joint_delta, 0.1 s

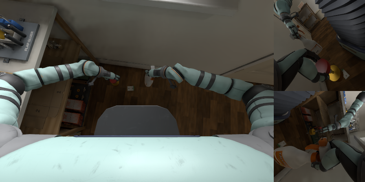R joints 40 51 -63 111 -157 38 144, 432 -94 555, 42 0 -91, 0 100 0, 25, tips 12 20 104, 18 58 106, 3 56 105. L joints 50 54 -76 90 -94 34 106, 406 163 484, -1 0 -100, 0 100 0, 44, tips 13 -11 104, 17 -68 105, 4 -68 105. Torso joints 112. Base. Head 0 62. Camera 210 0 1173, 17 0 -99, 0 -100 0

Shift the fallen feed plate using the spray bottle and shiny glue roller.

R448437528417515466423485t503532487i499478492m501489495 L472434510398542492410485t502463488i499523495m501514496 B500500500
